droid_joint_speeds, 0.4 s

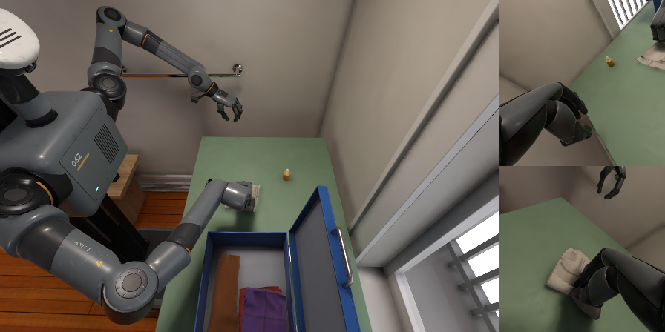R joints 66 42 -81 101 82 -40 -16, 511 56 25, 1 0 -100, 9 100 0, 0, tips 16 36 123, 24 49 124, 6 47 124, -13 48 121. L joints 58 125 -93 119 -64 11 159, 448 418 142, 12 4 -99, -98 16 -12, 22, tips 17 -27 123, 25 -66 125, 6 -66 125, -14 -66 121. Torso joints 620. Base. Camera 585 -450 825, -5 65 -76, 100 5 -2

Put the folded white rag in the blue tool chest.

[0.04, 0.03, 0.05, 0.04, 0.07, -0.06, 0.01, 1.00, 0.001, 0.002, 0.000, -0.001, -0.003, -0.001, 0.000, 0.000, 0.000, 0.000, 0.000, 0.000, 0.00, 0.00, 0.00, 0.00, 0.00, 0.00, 0.00, 0.76, 0.000, 0.000, 0.000, 0.000, 0.000, 0.000, 0.000, 0.000, 0.000, 0.000, 0.000, 0.000, 0.000, 0.000, 0.000, 0.000]
